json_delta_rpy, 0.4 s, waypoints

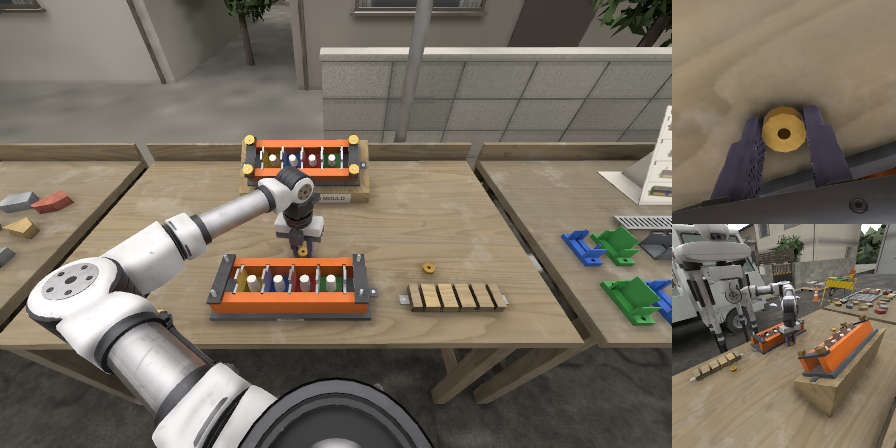R 702 89 14, 0 0 -100, -16 -99 0, 29. Base. Head 0 45. Camera 251 0 573, 71 0 -71, 0 -100 0

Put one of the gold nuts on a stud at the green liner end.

{"arm": {"position": {"x": -14.2, "y": -23.9, "z": 60.4}, "rotation": {"roll": 0.0, "pitch": -0.1, "yaw": -0.5}, "grip": 0.21}, "base": {"forward": 0.0, "left": 0.1, "turn_left": 0.0}}
